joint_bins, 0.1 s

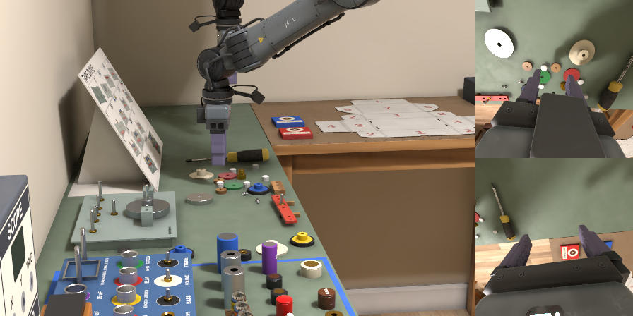R joints 19 60 -86 123 -40 -56 -60, 138 -223 179, 1 3 -100, 6 -100 -2, 94. L joints -24 16 -33 95 2 -66 27, 186 140 63, 1 0 -100, -13 -99 0, 52. Torso joints 716. Base. Camera 267 1793 526, -7 -96 -27, -100 8 -2

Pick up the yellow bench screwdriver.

128 128 128 128 128 128 128 255 133 127 109 126 144 125 131 140 128 128 128 128
